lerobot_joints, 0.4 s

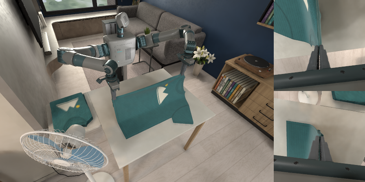R joints 124 44 -114 92 -67 90 -47, 625 -308 227, 1 0 -100, -100 -1 -1, 5. L joints 123 46 -112 92 112 -92 -48, 622 327 229, 1 1 -100, -100 0 -1, 4. Torso joints 526. Base. Camera 1298 -513 968, -62 36 -70, 47 88 3
{"right_j1.pos": 123.7, "right_j2.pos": 43.9, "right_j3.pos": -113.6, "right_j4.pos": 91.8, "right_j5.pos": -67.0, "right_j6.pos": 90.1, "right_j7.pos": -47.5, "right_grip.pos": 4, "left_j1.pos": 123.2, "left_j2.pos": 46.1, "left_j3.pos": -112.4, "left_j4.pos": 91.9, "left_j5.pos": 111.7, "left_j6.pos": -91.6, "left_j7.pos": -48.2, "left_grip.pos": 3, "t1.pos": 526.4, "forward.pos": 0.0, "left.pos": 0.0, "turn_left.pos": 0.0}

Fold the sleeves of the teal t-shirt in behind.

{"right_j1.pos": 123.6, "right_j2.pos": 48.2, "right_j3.pos": -114.8, "right_j4.pos": 102.0, "right_j5.pos": -68.9, "right_j6.pos": 87.0, "right_j7.pos": -42.1, "right_grip.pos": 3, "left_j1.pos": 123.0, "left_j2.pos": 50.6, "left_j3.pos": -113.3, "left_j4.pos": 102.1, "left_j5.pos": 109.9, "left_j6.pos": -88.8, "left_j7.pos": -42.9, "left_grip.pos": 2, "t1.pos": 526.2, "forward.pos": -0.1, "left.pos": 0.1, "turn_left.pos": 0.0}
